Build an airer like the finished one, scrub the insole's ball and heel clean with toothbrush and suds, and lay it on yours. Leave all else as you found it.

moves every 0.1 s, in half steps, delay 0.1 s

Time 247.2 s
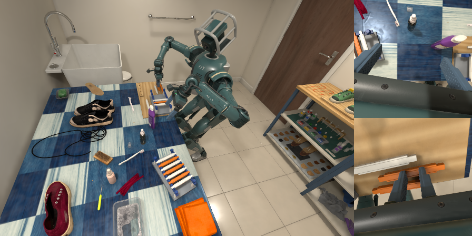C544 R476709568500600500470500595023e495635638 L501649414450587494489500599110e592635397

R494506525
R495506518
hold
hold
hold
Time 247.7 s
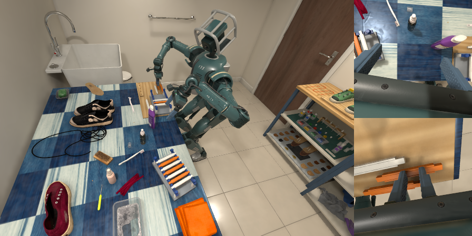C544 R475709572500600500470500595023e498635642 L501648414450587494489500599110e592635397

R504474498500504500497
R507448493500512500500
R510450485500534500500
R511472483500554500500e492486490
R513486480500566500500e489488488
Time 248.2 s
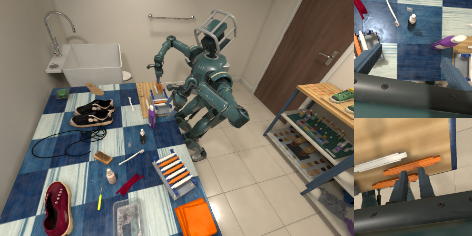C544 R476702571500600500481500598020e499633642 L501648414450587494489500599110e592635397

R517490478500568500500e487492487
R518492476501568498500e484494485
R517494478501568498500e485492486
R517494478500568500500
R518492476500568500500
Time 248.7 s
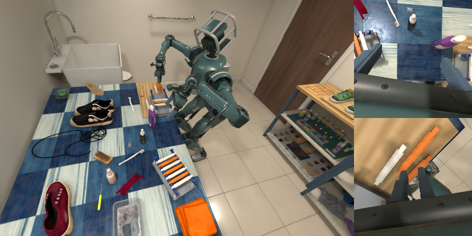C544 R480699565500600501540499592020e495631638 L501648414450587494489500599110e592635397

R518490476500568500500
R517494478500568500500
R516496479500568500500
R515504481498566499500
R513526484500550500500e485502486
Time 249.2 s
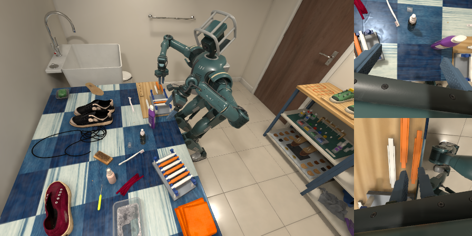C544 R484697559500600500585500553020e491630634 L501648414450587494489500599110e592635397

R510544488500532500500
R505534492500516500500
R502514497
hold
hold
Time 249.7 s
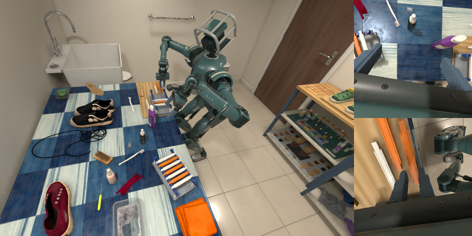C544 R486704556500600500596500528020e488632630 L501649414450587494489500599110e592634397

R500514500
R502528501
R502532501
R500528500
R500520500
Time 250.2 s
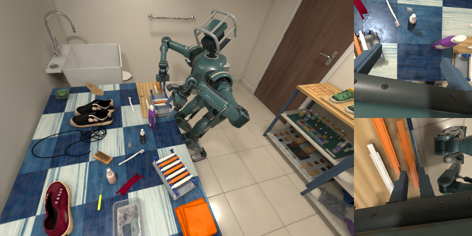C544 R487708557500600500596500528020e488634630 L501648414450587494489500599110e592634397

R500510500500500500492
hold
hold
R500500500
hold
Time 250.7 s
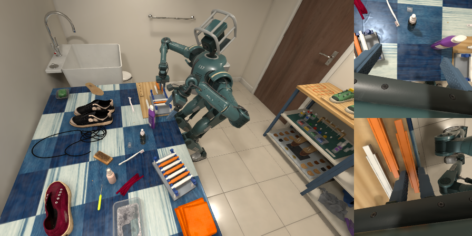C544 R487711557500600500596500528020e488635630 L501648414450587494489500599110e592634397

hold
R500494500
R500464500500500500496
R499430497
R500412493e507460504
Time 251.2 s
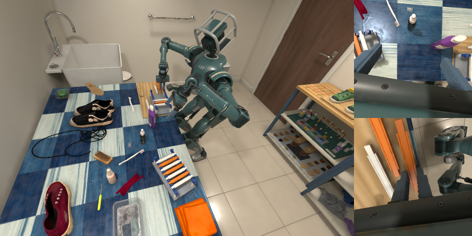C544 R487708557500600500596500528015e488634630 L501648414450587494489500599110e592634397

R502416482500492500500e499458490
R504440464500470500500e484464466
R505464444500446500500
R507480431500434500500
R508484424500430500500
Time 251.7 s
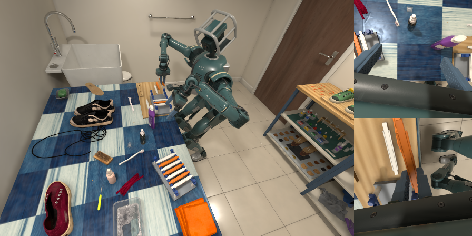C544 R487690550500600500588500547015e486625625 L501648414450587494489500599110e592635397

R508484422498430499500
R508486422498432499500
R507488423499432502500
R508490424499432502500
R507490423500432500500e485494424
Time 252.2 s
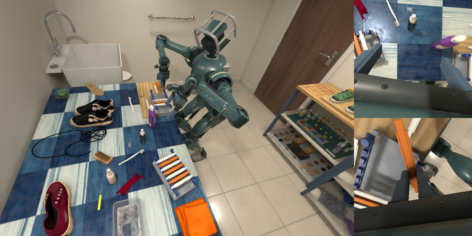C544 R490686530500600500544500590015e477623604 L501648414450587494489500599110e592635397

R508490422498430499500e491494418
R507492423497430501500
R507498431497434501500
R506518447500450500500
R505536463500468500500
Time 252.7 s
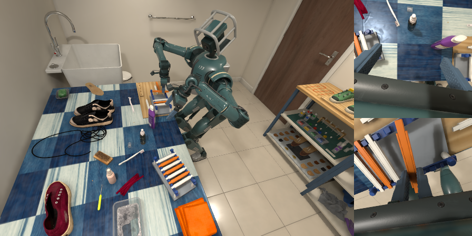C544 R492684510500600500484500599015e475623584 L501648414450587494489500599110e592635397

R503532481
R500514493499496502500
hold
R499500502500500500500
hold
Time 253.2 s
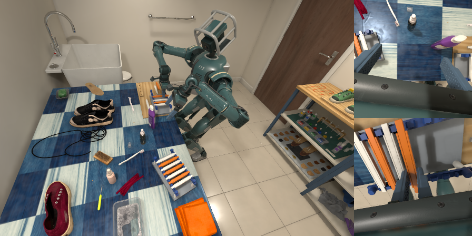C544 R492690505500600500470500595015e474626578 L501648414450587494489500599110e592635397

hold
R500506500
R499514502
R499520502499500502500
R499522502
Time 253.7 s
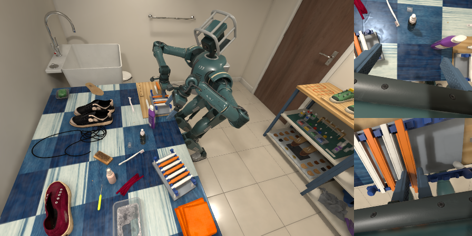C544 R492691505500600500470500595015e474627578 L501648414450587494489500599110e592635397

R501518498
R499512497
R499506497
hold
R500504500
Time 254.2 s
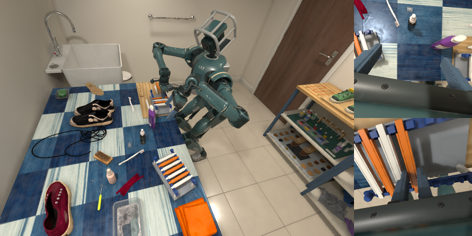C544 R492695505500600500470500595015e474629578 L501648414450587494489500599110e592635397

hold
R500504500500500500510
R500502500500500500503
R499500502
hold
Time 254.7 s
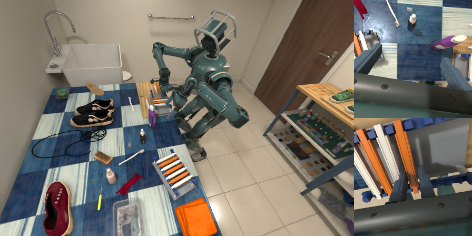C544 R492695505500600500470500595018e474629578 L501649414450587494489500599110e592635397

R500496500
R500488500
R498476503500502500510
R493466519500508500500
R487464535500520500500
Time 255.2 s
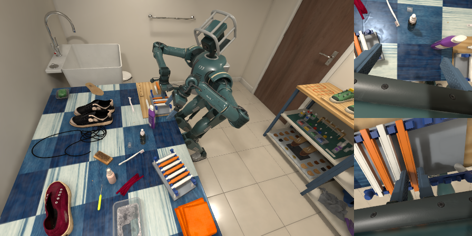C544 R492693505500600500471500596022e474628579 L501648414450587494489500599110e592635397

R483476544500540500500
R482490546501556498500e503486547
R481502552501564498500e505488551
R476508559500568500500
R475512565500568500500
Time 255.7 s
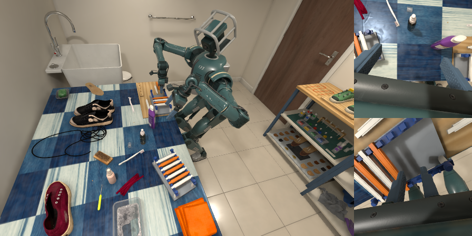C544 R487688516500600500508500600028e475624591 L501648414450587494489500599110e592635397

R474514566500568500500
R476516568501566498500
R476518568501568498500
R475522565501568498500
R475524560500568500500
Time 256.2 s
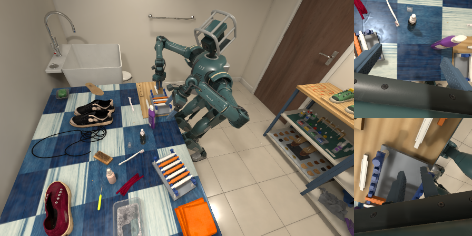C544 R481691533500600500564500577028e478626609 L501648414450587494489500599110e592635397

R480524554502566501500e519508548
R483526544502562501500e517504537
R484540540500544500500
R485550538500522500500
R491538525
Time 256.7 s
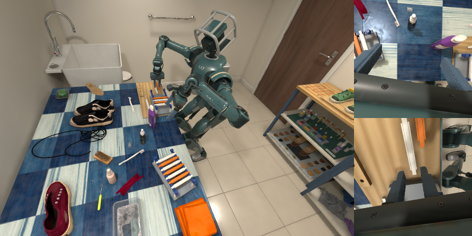C544 R476699546500600500594500533028e483629621 L501649414450587494489500599110e592635397

R498514511500502500500
hold
hold
R499500497
hold
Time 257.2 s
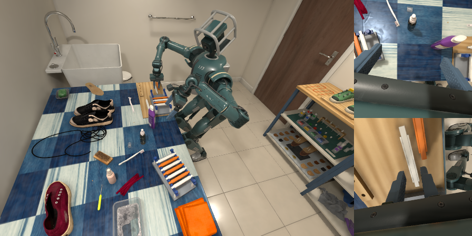C544 R475703550500600499596500529028e484632624 L501648414450587494489500599110e592635397

R501514498
R501536498
R499542497503498499500
R498526499
R500510500500500500484
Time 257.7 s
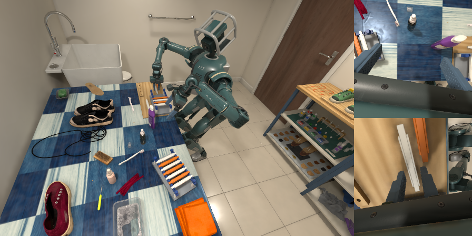C544 R475709549500600500595500530028e483634622 L501648414450587494489500599110e592635397

hold
hold
hold
hold
hold
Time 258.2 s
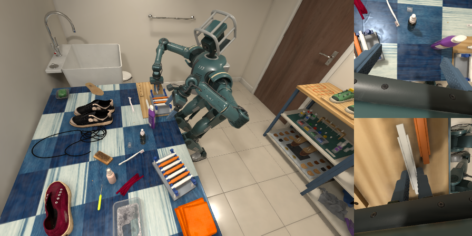C544 R475710549500600500595500530015e483635622 L501648414450587494489500599110e592635397

R501480498500500500496
R500446496
R503422488500498500500
R507418478500492500500e498462489
R511432472500478500500e494462477
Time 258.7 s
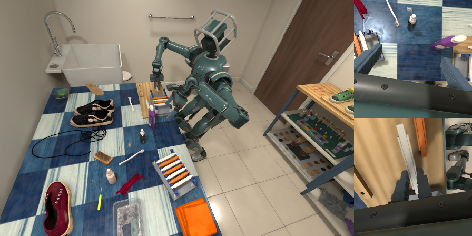C544 R475701548500600500595500530015e483631622 L501648414450587494489500599110e592635397

R512452467500456500500
R513468461500440500500
R516476453500432500500
R519482445500432500500
R520486444500434500500
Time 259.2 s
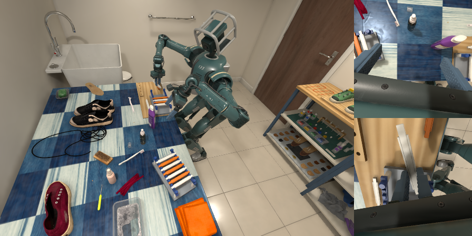C544 R478689539500600500576500565015e480625614 L501648414450587494489500599110e592635397

R521488442498434499500
R521488442498434499500e486490444
R521490442498434499500
R520490444499434502500
R519494448499432502500
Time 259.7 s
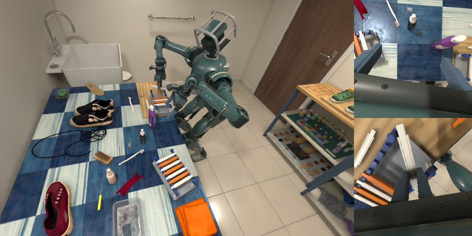C544 R484685524500600500526500597015e476623599 L501648414450587494489500599110e592635397

R515498455499432502500
R513512461500444500500
R513528461500462500500
R512532470500478500500
R505518484
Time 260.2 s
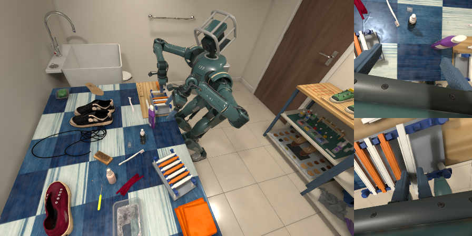C544 R488687512500600500474500597015e474625586 L501648414450587494489500599110e592635397

R500504496
R500500500
hold
R501502503
R502506504
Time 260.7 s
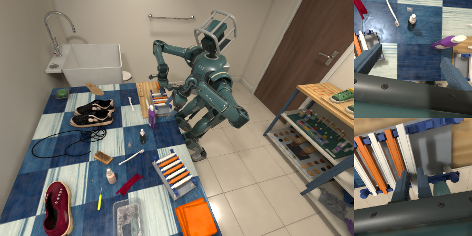C544 R489690510500600500470500596015e474627584 L501648414450587494489500599110e592635397

R501510503
R501510503
R499512502
R500518500
R500520500
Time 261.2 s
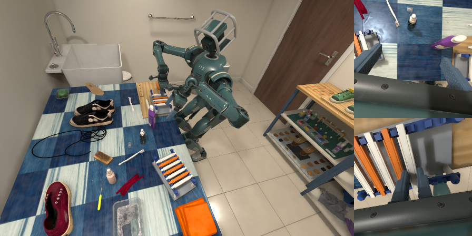C544 R489692511500600500471500596015e474628585 L501648414450587494489500599110e592635397

R501516498
R501508498
hold
R501506498
hold
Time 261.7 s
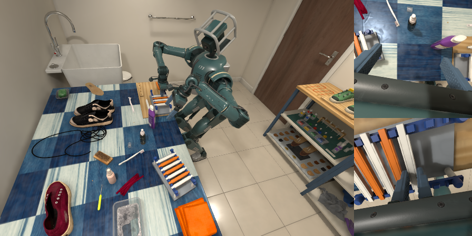C544 R489695511500600500471500596015e474629584 L501648414450587494489500599110e592635397

hold
R500504500501500498510
R500502500501500498503
hold
R500498500
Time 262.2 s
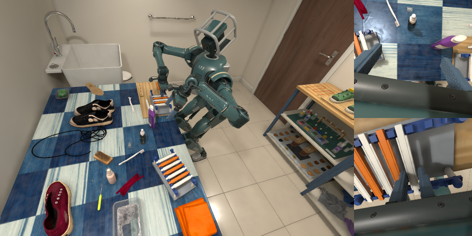C544 R489695511500600501471499596021e474630584 L501649414450587494489500599110e592635397

R500488500
R500476504500502500510
R495470523500508500500
R490472546500518500500e505478551
R486484558500538500500e507484564
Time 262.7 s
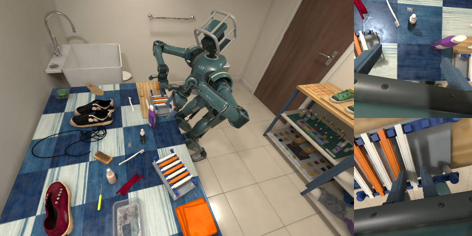C544 R489691512500600501473499596028e474628586 L501648414450587494489500599110e592635397

R488496559500556500500e508492565
R485504567500566500500e512496570
R482506576500568500500
R482510583500568500500
R481512585500568500500
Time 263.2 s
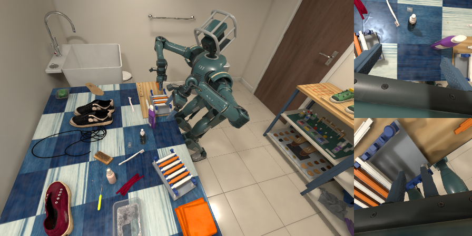C544 R485689529500600500520500598028e477625604 L501648414450587494489500599110e592635397

R481516585502566501500
R481520585503566499500
R482522583501566498500
R483524582500568500500
R485524571502568501500e541512558
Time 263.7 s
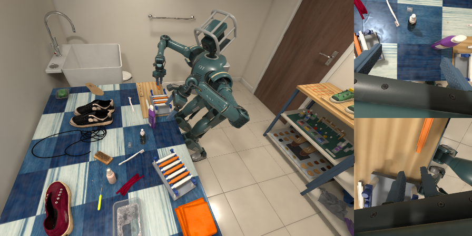C544 R480694551500600500572500569028e486629627 L501648414450587494489500599110e592635397

R488524559502562501500e535508542
R488532552500544500500
R489542550500524500500
R493532533
hold
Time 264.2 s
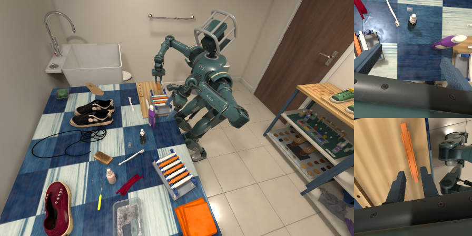C544 R476702567500600499595500530028e496633639 L501648414450587494489500599110e592635397

hold
hold
R498514499501500498500
R498528499
R500534500
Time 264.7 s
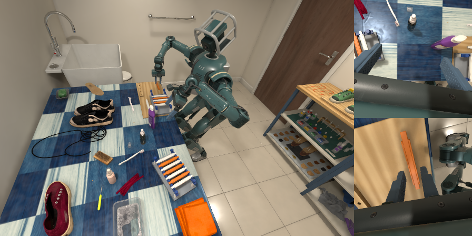C544 R476704569500600500596500529028e497634640 L501648414450587494489500599110e592635397

R500528500
R500518500
R498510499500500500484
hold
hold
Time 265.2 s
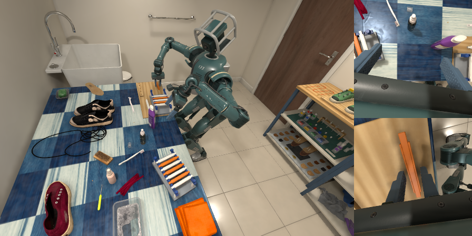C544 R476710568500600500596500529025e496636639 L501648414450587494489500599110e592635397

hold
R500494500
R500464496500500500496
R502432489499498502500
R505422477500492500500
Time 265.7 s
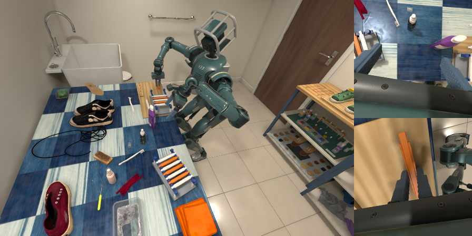C544 R476708568501600500596499529015e496636639 L501648414450587494489500599110e592635397

R506432466500484500500e482466476
R507450457500464500500
R507464452500446500500
R509474442500436500500
R511480431500434500500
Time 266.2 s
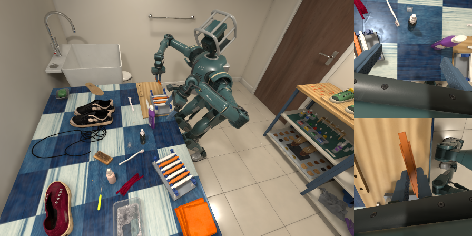C544 R477692559500600500586500551015e491629633 L501648414450587494489500599110e592635397

R513486425500434500500
R512486422498434499500
R512488422498434499500
R514490423498434499500e469488426
R513492425499434502500e474490426
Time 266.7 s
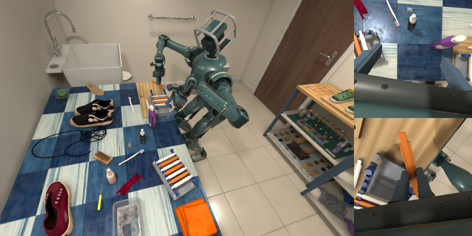C544 R480688540500600500542499591015e481626616 L501648414450587494489500599110e592635397

R512492427499434502500e478492427
R511496435500434500500
R509500446500436500500
R509512449498452499500
R508524451498470499500
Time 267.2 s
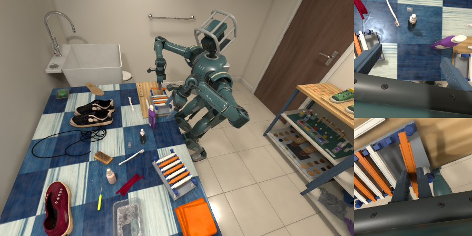C544 R484687523500600501484499599015e475625598 L501648414450587494489500599110e592635397

R504520467500486500500
R500508488499496502500
hold
R501500503
hold
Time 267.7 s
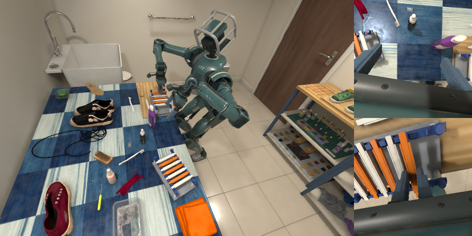C544 R485690516500600500470500595015e474627591 L501648414450587494489500599110e592635397

R500506500
R499514502
R501520503
R502520501
R501516498
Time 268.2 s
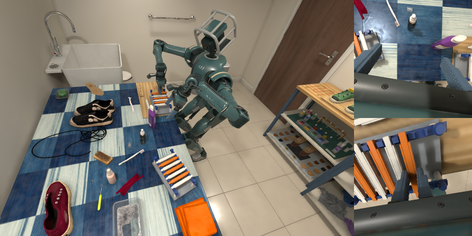C544 R485692516500600500470500596015e474628591 L501648414450587494489500599110e592635397

R499512497
R498508499
R500504500
hold
hold
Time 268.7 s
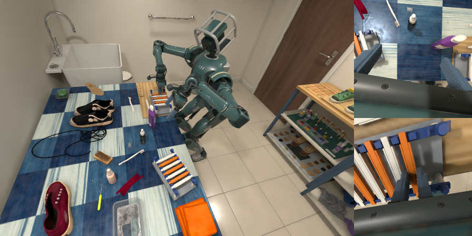C544 R485695516500600500470500596015e474630590 L501648414450587494489500599110e592635397

R500502500500500500510
R499502502500500500503
hold
R501500498
R500488500
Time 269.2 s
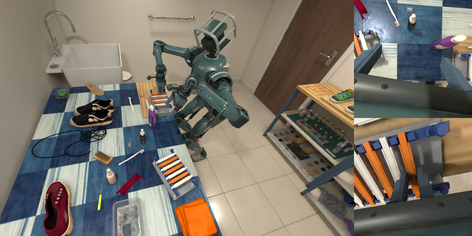C544 R485695516500600500470500596018e474630591 L501648414450587494489500599110e592635397

R500472500
R500446500
R497430498500504500500e507458500
R488442490500522500503
R479470481500542500500
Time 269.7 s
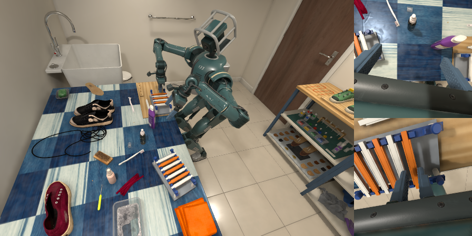C544 R484685516500600500471500596018e475624591 L501648414450587494489500599110e592635397

R472492477501558498500
R470502476500564500500
R469508475500566500500
R467512474500566500500
R467516474500566500500
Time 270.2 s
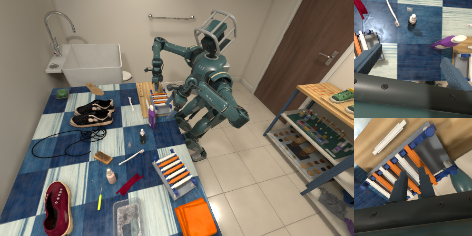C544 R478682510500600500520500598021e475622586 L501648414450587494489500599110e592635397

R467518474500566500500
R467520474500566500500
R467520474500566500500e501502472
R469524475500566500500
R469526475500566500500
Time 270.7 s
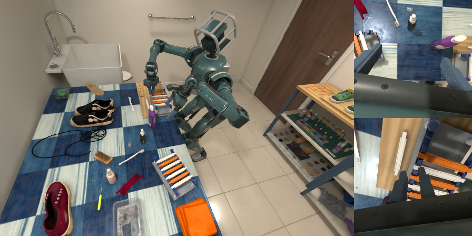C544 R469687504501600500572499570021e475624579 L501648414450587494489500599110e592635397

R473534480500558500500
R476542482499546502500
R486560489501526503500
R495572497
R500552500
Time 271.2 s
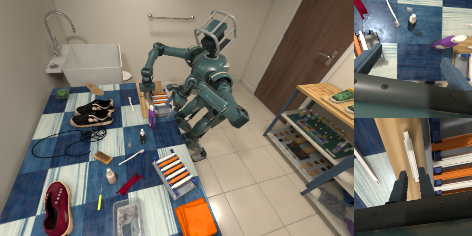C544 R463697498500600500595500531021e475629572 L501648414450587494489500599110e592635397

hold
hold
hold
R501514498
R502526497
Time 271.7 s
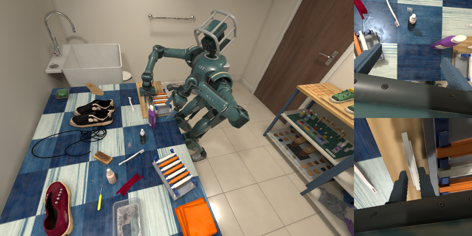C544 R463703498500600500595500531021e474632572 L501648414450587494489500599110e592635397

R504534498
R500528500
R499520502
R500510500498500499491
hold
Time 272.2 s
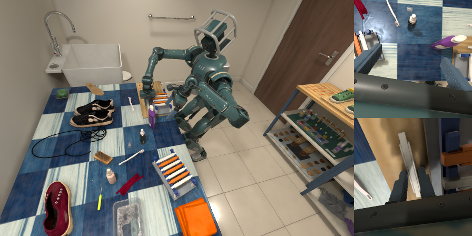C544 R463710498500600500595500531021e474636570 L501648414450587494489500599110e592635397

hold
hold
R500494500500500500496
R500462500
R500426500
